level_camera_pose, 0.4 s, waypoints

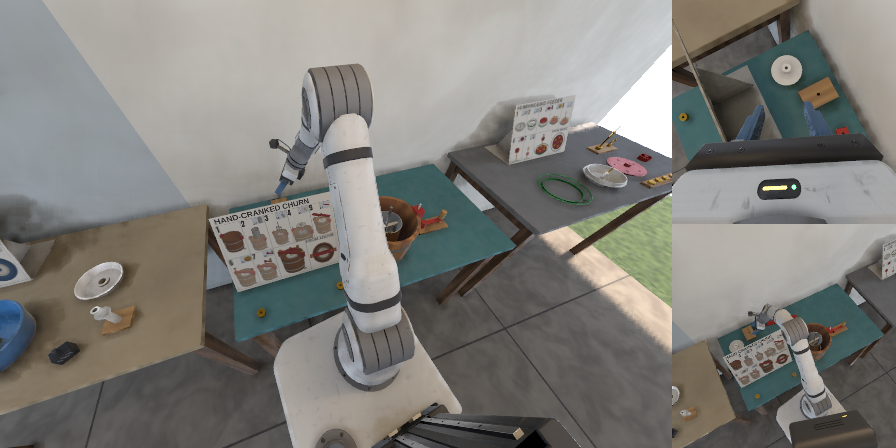R -209 559 651, -56 83 4, 6 0 100, 56. Base. Camera 1564, 0 77 64, 100 0 0
R448640413444583504506500600056 B500500500

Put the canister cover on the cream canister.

R423668416455588487473500596056
